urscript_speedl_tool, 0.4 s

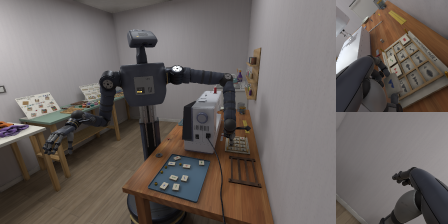R -529 376 674, -5 85 -53, -7 -53 -85, 96, tips 15 -12 123, 21 106 124, 4 106 125, -13 107 122, -28 104 102. L 406 579 1020, 4 100 9, -35 10 -93, 25, tips 16 -20 106, 16 -74 107, 6 -45 63, -10 -43 56, -22 -42 51. Base. Camera 644, -2 30 95, 100 7 0

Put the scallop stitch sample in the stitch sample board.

speedl(in_tool([0.000, 0.000, 0.000, 0.00, 0.00, 0.00]), a=5) # right
rq_move(0) # right
set_thumb([0.000, 0.000, 0.000]) # right
set_index([0.000, 0.000, 0.000]) # right
set_middle([0.000, 0.000, 0.000]) # right
set_ring([0.000, 0.000, 0.000]) # right
set_little([0.000, 0.000, 0.000]) # right
speedl(in_tool([-0.004, -0.027, 0.086, 0.00, 0.00, 0.00]), a=5) # left
rq_move(229) # left
set_thumb([0.000, 0.000, 0.000]) # left
set_index([0.000, 0.000, 0.000]) # left
set_middle([0.000, 0.000, 0.000]) # left
set_ring([0.000, 0.000, 0.000]) # left
set_little([0.000, 0.000, 0.000]) # left
set_base([0.000, 0.000, 0.000])
